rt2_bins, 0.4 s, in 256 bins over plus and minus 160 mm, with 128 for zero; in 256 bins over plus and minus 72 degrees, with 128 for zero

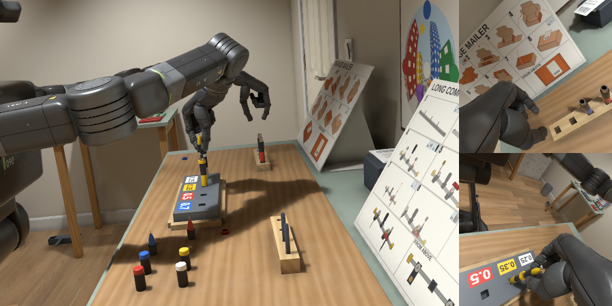R 495 34 142, 0 0 -100, -64 77 0, 4, tips 15 33 124, 16 59 125, 7 45 64, -10 42 58, -22 41 52. L 644 355 139, 0 0 -100, -100 0 0, 13, tips 15 -27 125, 15 -67 125, 6 -43 74, -10 -40 66, -21 -39 60. Base. Camera 581 -996 371, -2 97 -24, 100 0 -10

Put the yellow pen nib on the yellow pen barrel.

0 128 129 126 128 128 128 255 128 128 128 128 128 128 128 128 128 128 128 128 128 128 128 128 128 128 128 128 128 221 128 128 128 128 128 128 128 128 128 128 128 128 128 128 128 128 128 128
